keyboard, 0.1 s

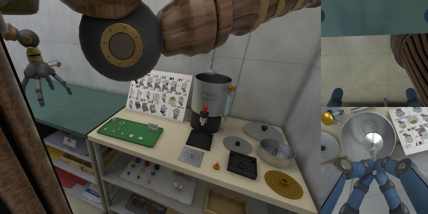R 262 63 803, -1 100 8, -12 -8 99, 4, tips 0 -11 179, 11 0 179, 0 12 179, -12 0 178. L -612 359 804, 0 100 1, 94 0 34, 195, tips 0 110 179, 110 0 179, 0 -110 179, -110 0 179. Base. Camera 548, 1 46 89, 100 -2 0

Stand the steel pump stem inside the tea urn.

R> d5 f14 l1 x4
